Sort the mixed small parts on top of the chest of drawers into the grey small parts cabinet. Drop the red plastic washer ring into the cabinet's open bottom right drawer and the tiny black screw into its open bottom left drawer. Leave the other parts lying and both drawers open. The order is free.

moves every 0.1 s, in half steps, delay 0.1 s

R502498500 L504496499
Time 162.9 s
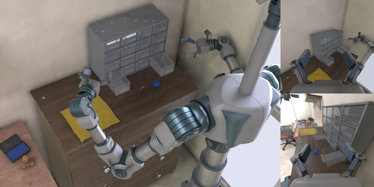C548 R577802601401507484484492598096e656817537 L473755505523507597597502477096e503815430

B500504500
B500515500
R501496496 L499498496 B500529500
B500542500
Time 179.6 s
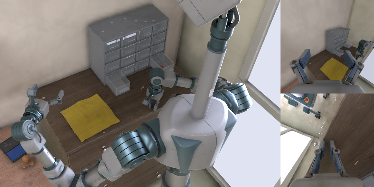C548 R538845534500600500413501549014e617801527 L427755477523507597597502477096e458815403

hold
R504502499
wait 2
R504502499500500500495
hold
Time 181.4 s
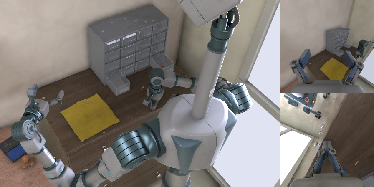C548 R538845534501600500413501549000e617801527 L427755477523507597597502477096e458815403

R502474500
R502476500
hold
hold
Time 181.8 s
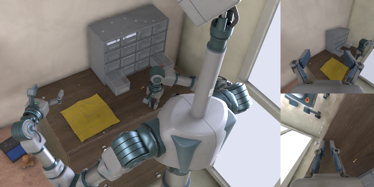C548 R538842534501600500413501549014e616801528 L427755477523507597597502477096e458815403

hold
hold
R500504502
R500510502
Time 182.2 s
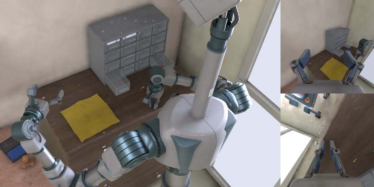C548 R538842534501600500413501549014e616801528 L427755477523507597597502477096e458815403

R500512500
R502510500498502500500
R502508500
R502506500
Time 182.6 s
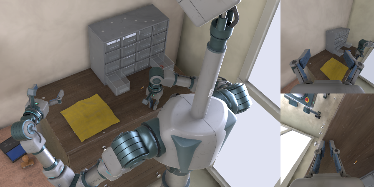C548 R538845534501600499413501549014e616802527 L427755477523507597597502477096e458815403

hold
hold
hold
R501502498500500500493
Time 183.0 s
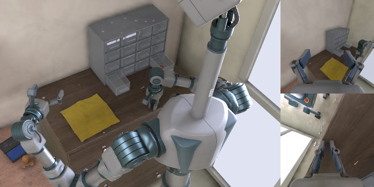C548 R538845534501600499413501549014e616802527 L427755477523507597597502477096e458815403

hold
R503504497
hold
hold
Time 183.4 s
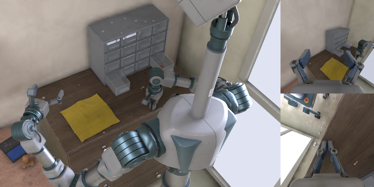C548 R538845534500600499413501550004e616802527 L427755477523507597597502477096e458815403

hold
hold
hold
R506502499500500500495
hold
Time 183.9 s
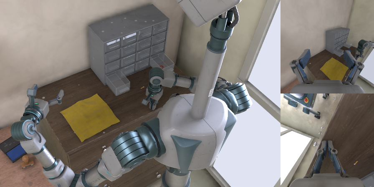C548 R538845534500600500413500550004e616802527 L427755477523507597597502477096e458815403

hold
R504502499
hold
hold
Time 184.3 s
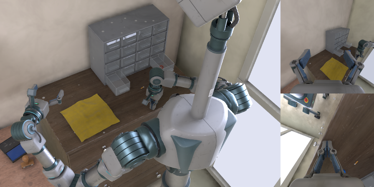C548 R538845534500600500413500550000e616802527 L427755477523507597597502477096e458815403

R500488502
R493474506
R477456516503504503500
R463448525506510509500
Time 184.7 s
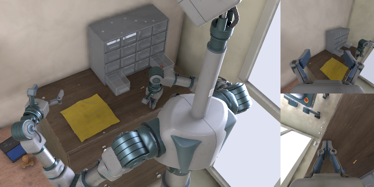C548 R536842535500600500413500550000e614801528 L427755477523507597597502477096e458815403

R447442537510516516500
R436442543515520521500e460482515
R433448546518522523500
R435452548518524525500
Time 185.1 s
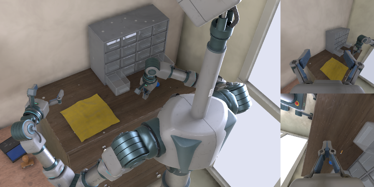C548 R524830544489599509421486560000e605797531 L427755477523507597597502477096e458815403

R435458548518524525500
R447468537515518521500
R473482518
R497494505503504503500
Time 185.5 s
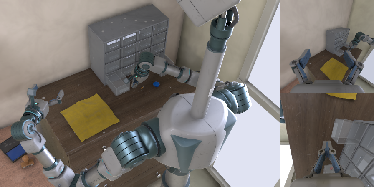C548 R511823553477595521434468568000e599796531 L427755477523507597597502477096e458815403

hold
hold
hold
R502496500
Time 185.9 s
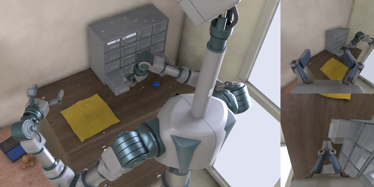C548 R511823553477595522435468569000e599797531 L427755477523507597597502477096e458815403

hold
hold
R504498499
hold
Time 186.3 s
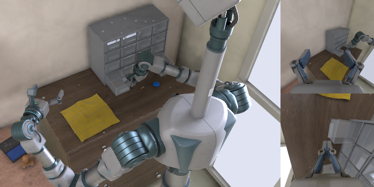C548 R511823553477595522435468569000e599797531 L427755477523507597597502477096e458815403

hold
hold
hold
hold
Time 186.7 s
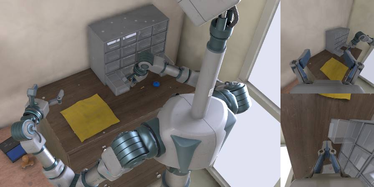C548 R511823553477595522435468569000e599797531 L427755477523507597597502477096e458815403

hold
hold
hold
hold
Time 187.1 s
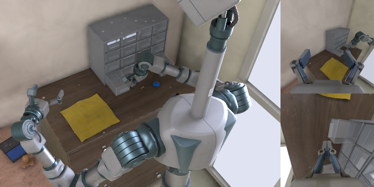C548 R511823553477595522435468569000e599797531 L427755477523507597597502477096e458815403

hold
hold
hold
hold
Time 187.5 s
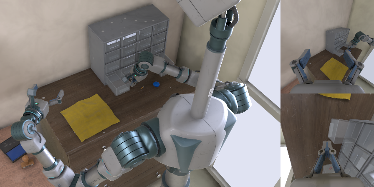C548 R511823553477595522435468569000e599797531 L427755477523507597597502477096e458815403

hold
hold
hold
hold
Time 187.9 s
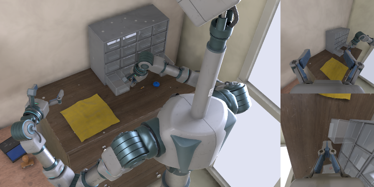C548 R511823553477595522435468569000e599797531 L427755477523507597597502477096e458815403

hold
hold
hold
hold
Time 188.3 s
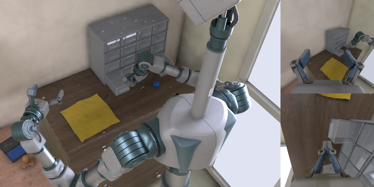C548 R511823553477595522435468569000e599797531 L427755477523507597597502477096e458815403

hold
hold
hold
hold
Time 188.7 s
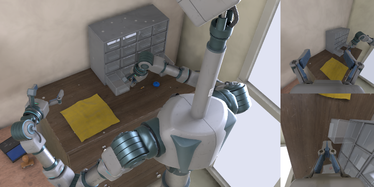C548 R511823553477595522435468569000e599797531 L427755477523507597597502477096e458815403

R504498499500502500514
R510500500498506499500
R517502502496512499500
R523504503494520499500
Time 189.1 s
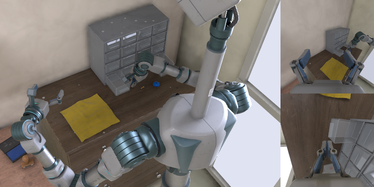C548 R512823553478595522437469571014e599797531 L427755477523507597597502477096e458815403

R526506504491528498500
R526508504489532496500
R526510504489534496500
R525510502489536496500
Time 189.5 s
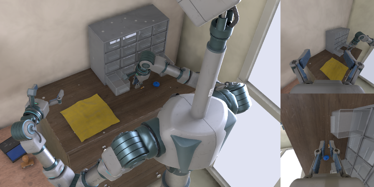C548 R517825554484597519452475584014e600799529 L427755477523507597597502477096e458815403

R523510503489536496500
R523512503489536496500
R521514503489536496500
R519514502489536496500e491504496
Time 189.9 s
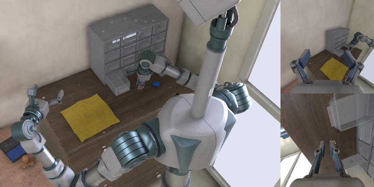C548 R521829555491599514477484596014e598802527 L427755477523507597597502477096e458815403

R516514500489534496500
R516516500489534496500
R515520501489534496500
R513520501491532496500
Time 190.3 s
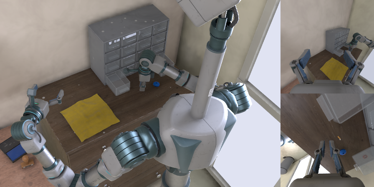C548 R524833555497600507502493600014e597803525 L427755477523507597597502477096e458815403

R510518500491528498500
R508516498493522497500
R506514499493518497500
R504510499496514499500
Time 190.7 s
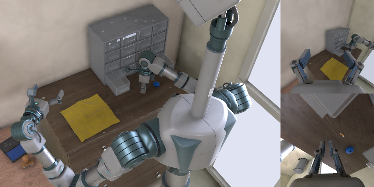C548 R526837555500600501521499598014e595805523 L427755477523507597597502477096e458815403

R504508499498510500500e487508489
Re490508490
hold
R501498498500500500500
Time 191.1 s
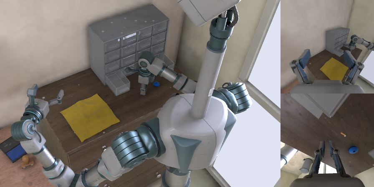C548 R526839556500600499527501596014e594807522 L427755477523507597597502477096e458815403

hold
hold
hold
R504508499
R502520501
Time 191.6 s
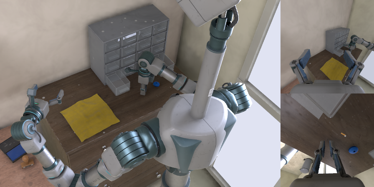C548 R526839555500600499527501596014e594807521 L427755477523507597597502477096e458815403

R502524500
R502520500
R504516499
R504510499
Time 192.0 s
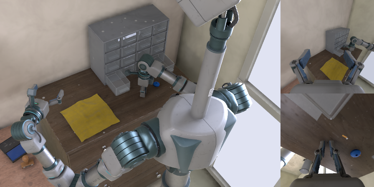C548 R526844556501600499527501596014e594808520 L427755477523507597597502477096e458815403

hold
R502502500
hold
hold
R502502500500500500493
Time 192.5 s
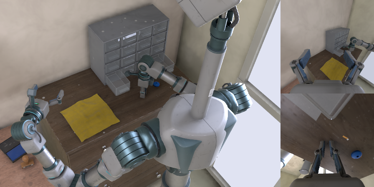C548 R526845555500600499527500596014e594808520 L427755477523507597597502477096e458815403

hold
hold
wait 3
R504502499500500500495
hold
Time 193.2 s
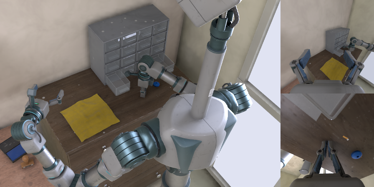C548 R526845555500600500527500596004e595808520 L427755477523507597597502477096e458815403

hold
hold
hold
hold
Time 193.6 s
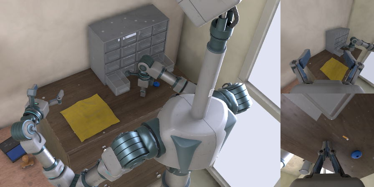C548 R526845555500600500527500596000e595808520 L427755477523507597597502477096e458815403

hold
hold
hold
hold
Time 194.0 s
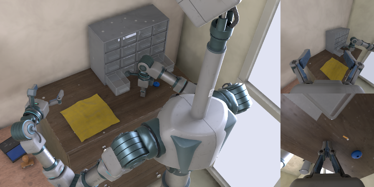C548 R526845555500600500527500596000e594808520 L427755477523507597597502477096e458815403

hold
R504488501500500500514
R504476501
R502478500
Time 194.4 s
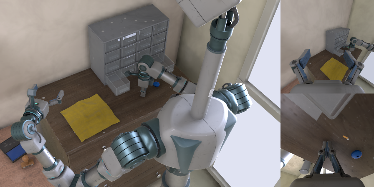C548 R526844556501600500527500596007e594808520 L427755477523507597597502477096e458815403

R501488498
hold
hold
hold
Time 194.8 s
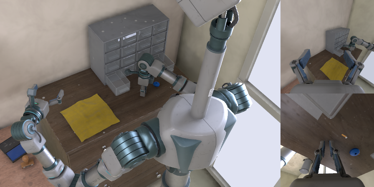C548 R526842555501600500527500596014e594808521 L427755477523507597597502477096e458815403

hold
hold
hold
hold
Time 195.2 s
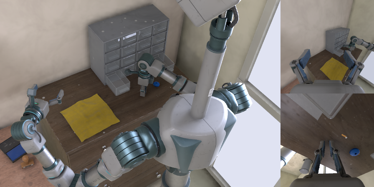C548 R526842555501600500527500596014e594808521 L427755477523507597597502477096e458815403

hold
hold
hold
hold
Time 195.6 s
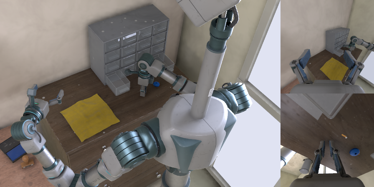C548 R525842555501600500527500596014e594808521 L427755477523507597597502477096e458815403

hold
hold
R503500503500496500500
R503504505500490500500
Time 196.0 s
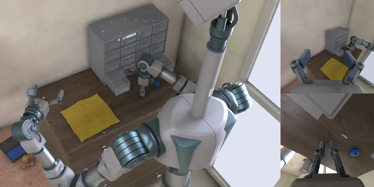C548 R525842556501600500527500596014e594807521 L427755477523507597597502477096e458815403

R503504505500486500500
R503502503499486502500
R503502503499488502500
R505504503500490500500
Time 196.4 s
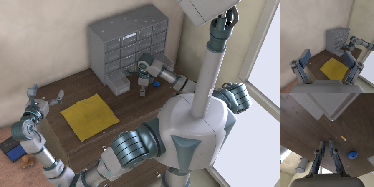C548 R525843557500600499518501598014e595807522 L427755477523507597597502477096e458815403

R504504501500490500500
R502504501500492500500
R502506501
R502506500
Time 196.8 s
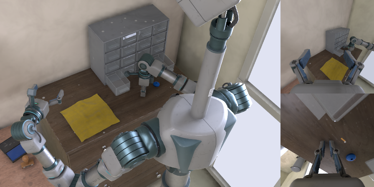C548 R526845557500600499511501599014e595806522 L427755477523507597597502477096e458815403

hold
hold
hold
R504488499
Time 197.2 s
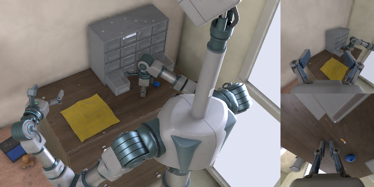C548 R526845558500600499511501599014e595807522 L427755477523507597597502477096e458815403

R504476499
R502478500
hold
hold
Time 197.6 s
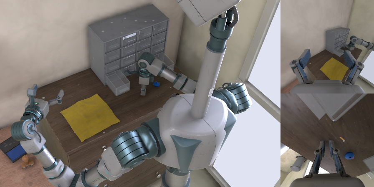C548 R526842557500600499511501599014e594806522 L427755477523507597597502477096e458815403

R504496499
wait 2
R502496500500494500500
R502496500500486500500e502490510
R504496499500480500500
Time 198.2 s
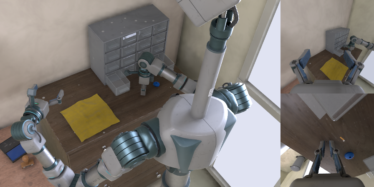C548 R525842557501600499508501600014e595805523 L427755477523507597597502477096e458815403

R504498499500474502500
R503498497500470502500
R503496497500466500500
R504496499500466500500
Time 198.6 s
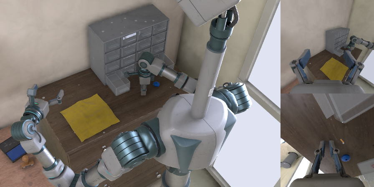C548 R526842557500600499488501599014e596804525 L427755477523507597597502477096e458815403

R504496499500468500500
R504496499500470500500
R504496499500474502500
R503498497499478502500
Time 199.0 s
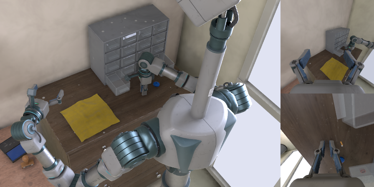C548 R526842557501600499465501594014e598802526 L427755477523507597597502477096e458815403

R503498497498482500500
R504498499500486500500
R502498500500492500500
R502496500500496500500
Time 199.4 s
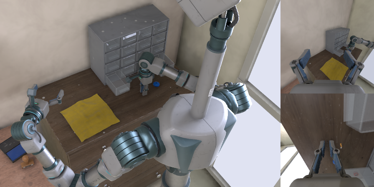C548 R526842557500600499454501589014e598802527 L427755477523507597597502477096e458815403

hold
hold
R504498499
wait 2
R502504500500502500500
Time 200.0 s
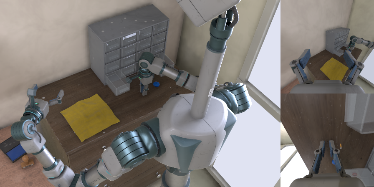C548 R526842557500600499453501588014e598802527 L427755477523507597597502477096e458815403

R501510498502506500500
R501512498
R504510499500504502500
R504508499
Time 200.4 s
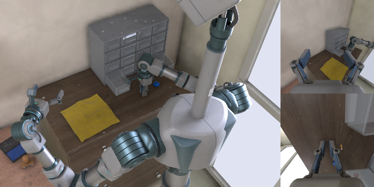C548 R526844557501600500456501590014e598803526 L427755477523507597597502477096e458815403

R504506499
R502502500
hold
hold
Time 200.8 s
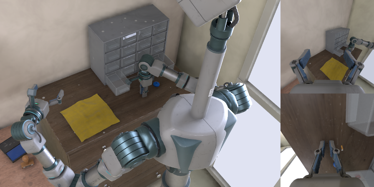C548 R526845557500600500456500590014e598803526 L427755477523507597597502477096e458815403

R502502500500500500493
hold
R502504500
hold
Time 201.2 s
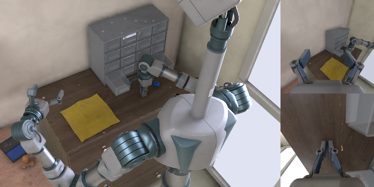C548 R526845557500600500456500590004e598803526 L427755477523507597597502477096e458815403

hold
hold
hold
hold
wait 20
